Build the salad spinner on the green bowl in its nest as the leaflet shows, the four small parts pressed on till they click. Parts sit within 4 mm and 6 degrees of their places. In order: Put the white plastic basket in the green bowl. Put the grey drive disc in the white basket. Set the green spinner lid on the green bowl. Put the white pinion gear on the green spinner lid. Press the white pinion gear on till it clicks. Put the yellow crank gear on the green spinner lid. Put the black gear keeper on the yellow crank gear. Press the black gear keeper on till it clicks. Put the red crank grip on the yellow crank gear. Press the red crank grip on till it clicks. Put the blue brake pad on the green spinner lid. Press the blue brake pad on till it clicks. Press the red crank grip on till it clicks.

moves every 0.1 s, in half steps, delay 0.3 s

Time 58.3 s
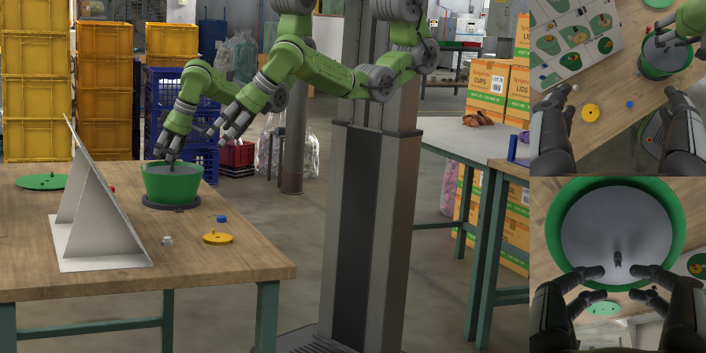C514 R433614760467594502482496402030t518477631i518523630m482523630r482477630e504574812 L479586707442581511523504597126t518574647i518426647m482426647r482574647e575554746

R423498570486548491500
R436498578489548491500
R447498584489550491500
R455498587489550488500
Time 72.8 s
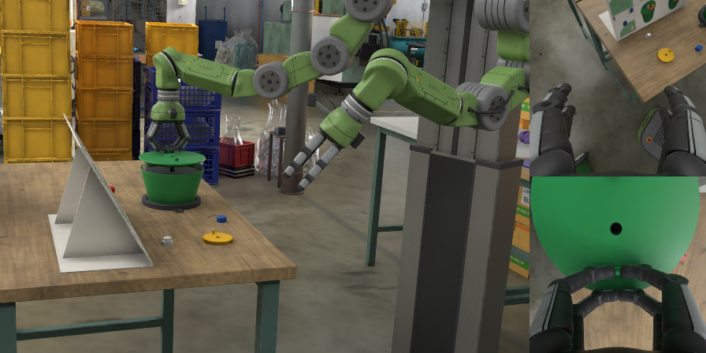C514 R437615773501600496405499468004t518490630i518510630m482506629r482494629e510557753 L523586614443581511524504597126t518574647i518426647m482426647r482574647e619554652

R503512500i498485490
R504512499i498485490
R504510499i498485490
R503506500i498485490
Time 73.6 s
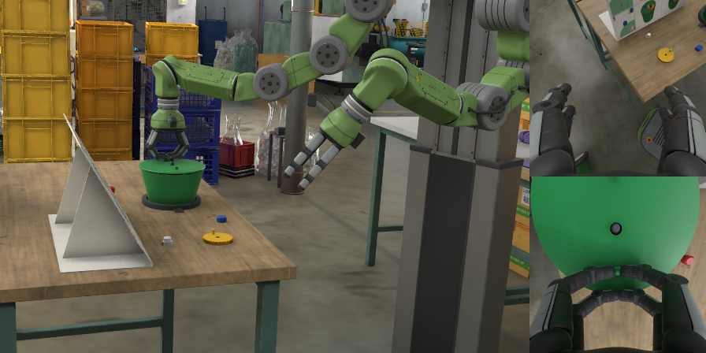C514 R437620773501600496405499468004t518490630i518510630m482506629r482494629e510558753 L523586614443581511524504597126t518574647i518426647m482426647r482574647e619554652

Ri498485490
Ri498485490
Rt500505497i499492495m500493496r500507496
Rt500499500i500499500m500499500r500501500
Ri500501500m500501500r500499500
Rt500498500i500502500m500502500r500498500
Rt500498500i500502500m500502500r500498500
Rt500497500i500503500m500503500r500497500
Rt500492499i500508499m500510500r500490500
Rt500488501i500513500m500516501r500484501
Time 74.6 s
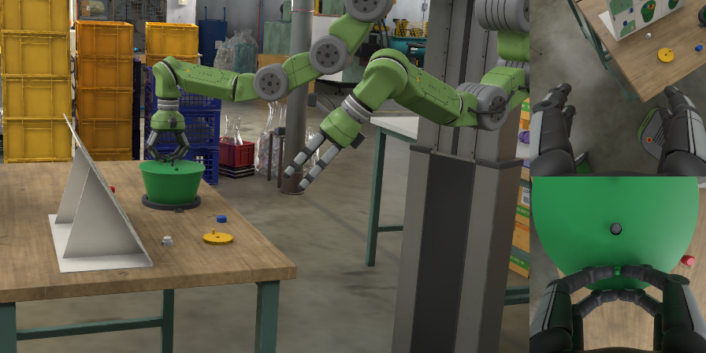C514 R437621773501600496405499468009t518487631i518513631m482508630r482492630e510558753 L523586614443581511524504597126t518574647i518426647m482426647r482574647e619554652

Rt500488500i500513500m500517501r500483501
hold
Ri500504500m500508500r500492500
Rm500505500r500494500
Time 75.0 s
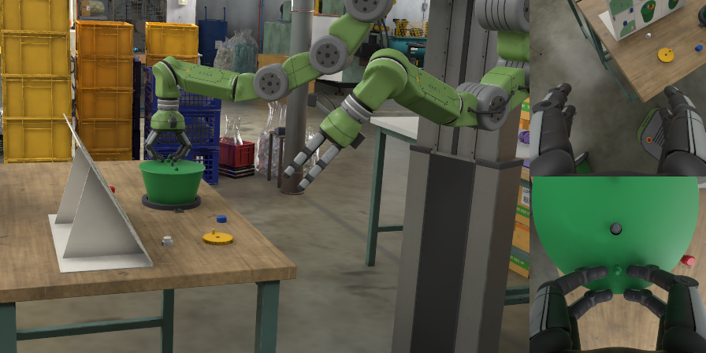C514 R436621773501600496405499468031t518476631i518523631m482521630r482480630e510558753 L523586614443581511524504597126t518574647i518426647m482426647r482574647e619554652

hold
hold
R503486497r500498501
R503462492499498501500
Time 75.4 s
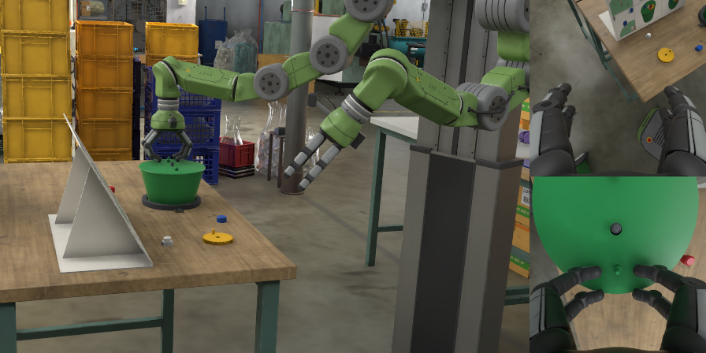C514 R436620773501600496405499468038t518473631i518527631m482528630r482472630e510558753 L523586614443581511524504597126t518574647i518426647m482426647r482574647e619554652

R506454468500490503500m500499501r500501501
R510464428498476504500m500498500r500502500
R511480400498464507500
R512490392498460510500r500502500
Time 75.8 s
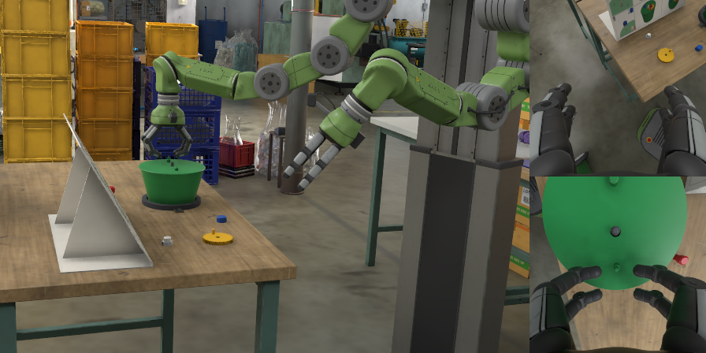C514 R437615770499600496406498465038t518473631i518527631m482529631r482470631e511558752 L523586614443581511524504597126t518574647i518426647m482426647r482574647e619554652

R513496393498456510500
R511498397498454510500
R511500400498452510500
R513498401498450513500
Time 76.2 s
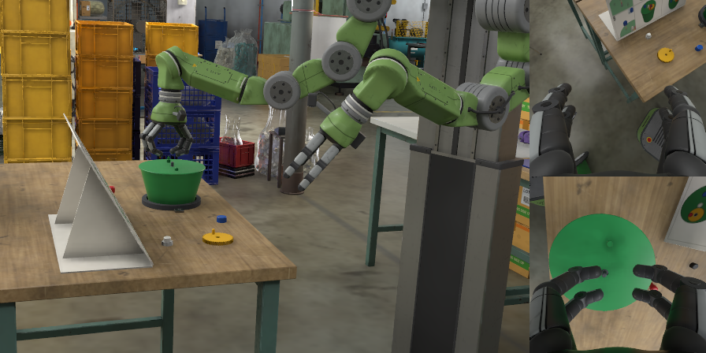C514 R439612748494600494421492439038t518473631i518527631m482528630r482472631e518563742 L523586613443581511524504597126t518574647i518426647m482426647r482574647e619554652

R511498403499450514500
R511498403501450513500
R513498404501450513500
R513498404502450514500
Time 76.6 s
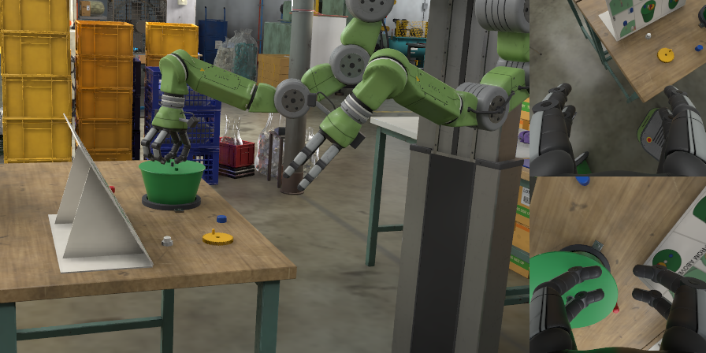C514 R440612726488599491450486415038t518473631i518527631m482527630r482473631e523567734 L523586614443581511524504597126t518574647i518426647m482426647r482574647e619554652

R511504406504450516500
R511512406504452516500
R512526407505452514500
R511536408505452514500
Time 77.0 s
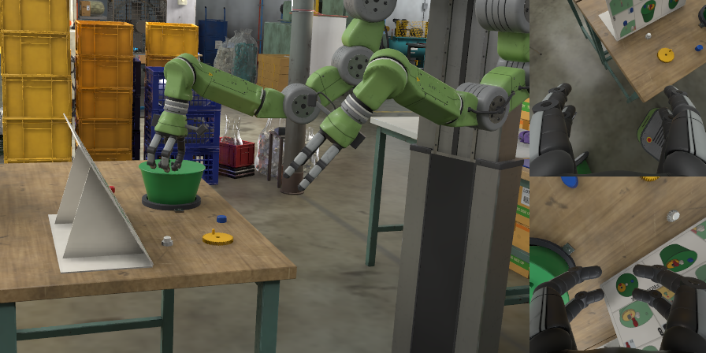C514 R442613705482598488487486402038t518473631i518527631m482527630r482473631e527569728 L523586614443581511524504597126t518574647i518426647m482426647r482574647e619554652

R510544410506454516500
R511550411506458516500
R511552417505462514500
R510548425504468513500
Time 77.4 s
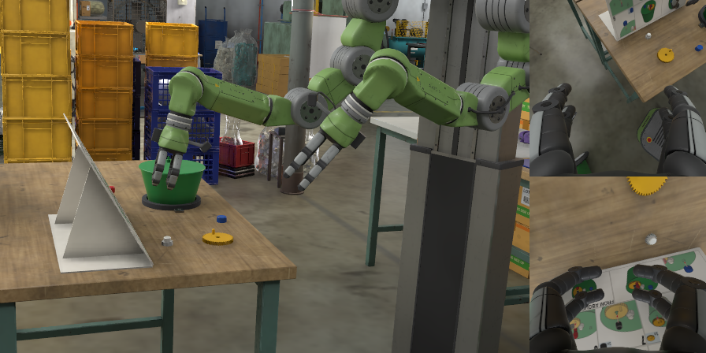C514 R444620684476596485524491403038t518473631i518527631m482527630r482473631e530570721 L523586614443581511524504597126t518574647i518426647m482426647r482574647e619554652

R508538438502476511500
R506530454502482509500
R504518472501490504500
R502506490
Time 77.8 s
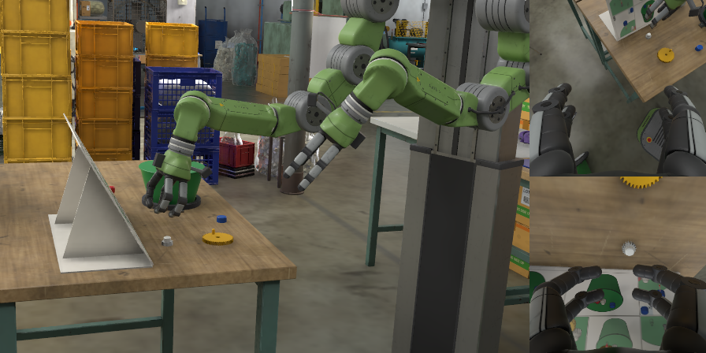C514 R445631668472594483547498412038t518473631i518527631m482527630r482473631e531571716 L523586614443581511524504597126t518574647i518426647m482426647r482574647e619554652

hold
hold
hold
hold
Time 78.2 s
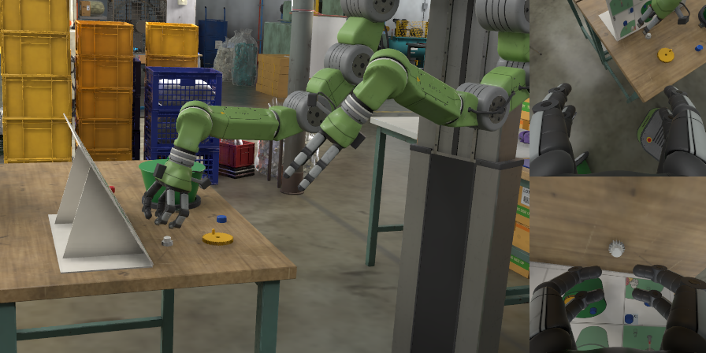C514 R446633664471594483551500414038t518473631i518527631m482527630r482473631e530571714 L523586614443581511524504597126t518574647i518426647m482426647r482574647e619554652

hold
R500500503
hold
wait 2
R503514500t500502500i500499500m500499500r500501500
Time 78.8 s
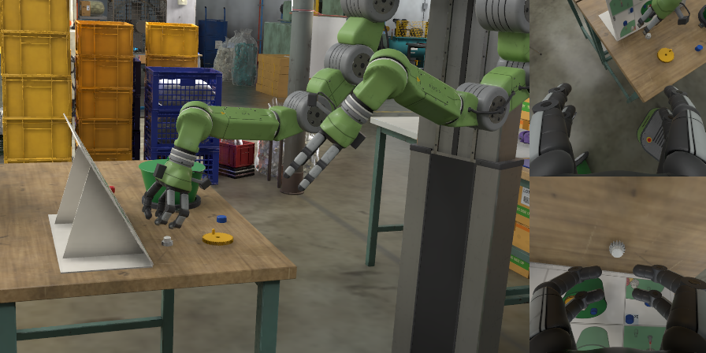C514 R445633664471594482551500414038t518473631i518527631m482527630r482473631e530571714 L523586614443581511524504597126t518574647i518426647m482426647r482574647e619554652

R504530499500498500500t500502499i500495498m500495499r500505498
R504538499t500501500i500497500m500498500r500502500
R501538499t500501499i500497499m500497499r500503499
R503534500t500505498i500492497m500492497r500508497
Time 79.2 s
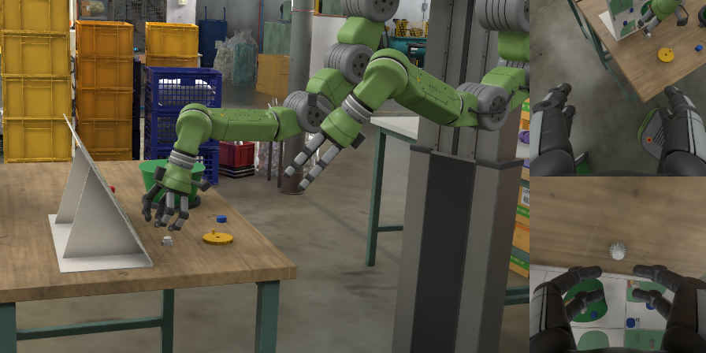C514 R446637664471594482551500414036t518474631i518526631m482526630r482474631e530571714 L523586614443581511524504597126t518574647i518426647m482426647r482574647e619554652

R503526500t501500500i500499500m500500501r500500501
R501512501t500503500i500494499m500495499r500506499
Rt500499502i500504502m500503502r500497502
hold
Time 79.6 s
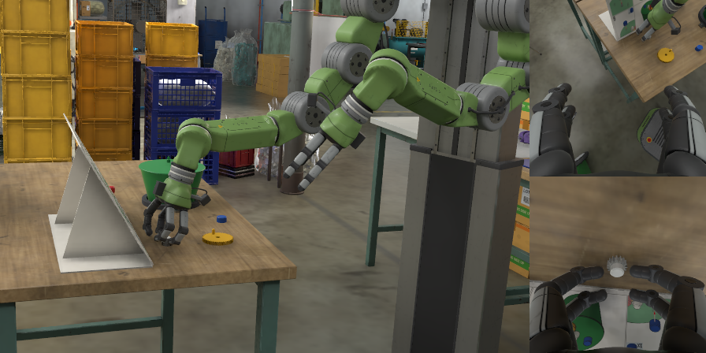C514 R445645664471594482552500414027t518477629i518520629m482521629r482480629e529571714 L523586614443581511524504597126t518574647i518426647m482426647r482574647e619554652

hold
Rt500503501i500497501m500498501r500503501
Rt500506500m500495500r500505500
hold
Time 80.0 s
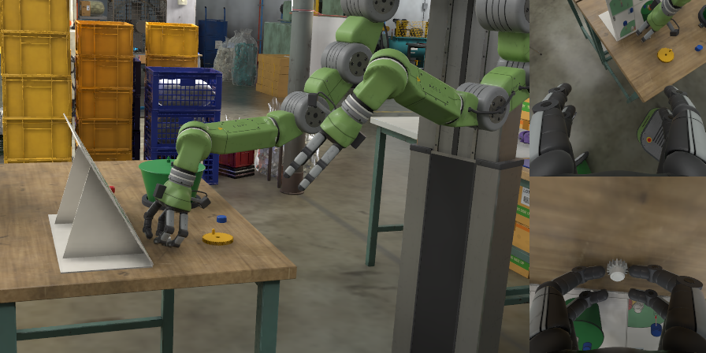C514 R446645664471594482552500414029t518477630i518523630m482523630r482477630e529571714 L523586614443581511524504597126t518574647i518426647m482426647r482574647e619554652

Ri500495500m500495500r500505500
Rt500502500i500495500m500495500r500505500
Rt500497500i500500501m500495500r500505500
Ri500501500m500495500r500505500
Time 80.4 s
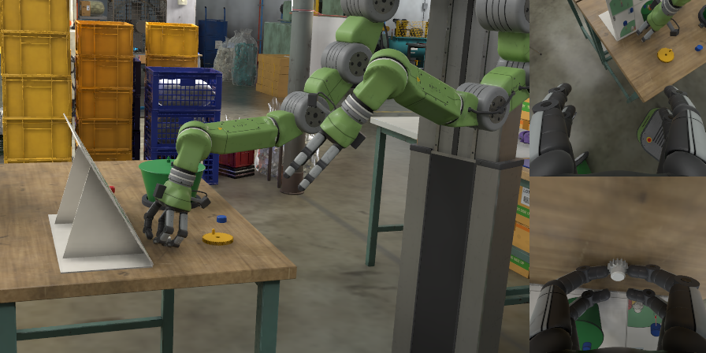C514 R446645664471594482552500414020t518483630i518519630m482518631r482482631e529571714 L523586614443581511524504597126t518574647i518426647m482426647r482574647e619554652

Rm500495500r500505500
Rm500495500r500505500
R503500500m500495500r500505500
Rm500495500r500505500
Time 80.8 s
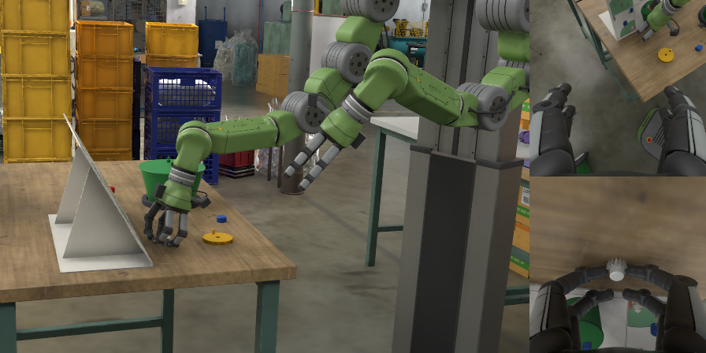C514 R446645664471594482552500414022t518480630i518518630m482513631r482488631e529571714 L523586614443581511524504597126t518574647i518426647m482426647r482574647e619554652

Rm500495500r500505500
Rt500503500i500498500m500498499r500502499
Rt500506499i500494498m500495496r500505496
Rt500509498i500490496m500491494r500509494
